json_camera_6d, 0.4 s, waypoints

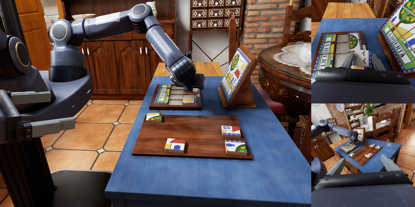R -195 11 465, 73 -9 68, 64 41 -64, 110. L 159 -70 1010, 31 19 93, 94 10 -33, 55. Base. Camera 435, -5 -91 -41
{"right": {"position": [-0.195, 0.011, 0.465], "rotation": [0.220, -0.907, -0.360, 0.645, 0.412, -0.644], "gripper": 0.110}, "left": {"position": [0.159, -0.070, 1.010], "rotation": [0.158, -0.977, 0.145, 0.938, 0.103, -0.331], "gripper": 0.055}, "base": [0.000, 0.000, 0.000]}

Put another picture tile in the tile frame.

{"right": {"position": [-0.195, 0.011, 0.465], "rotation": [0.219, -0.907, -0.359, 0.645, 0.411, -0.645], "gripper": 0.110}, "left": {"position": [0.149, -0.064, 1.039], "rotation": [0.040, -0.984, 0.174, 0.990, 0.015, -0.141], "gripper": 0.046}, "base": [0.000, 0.000, 0.000]}
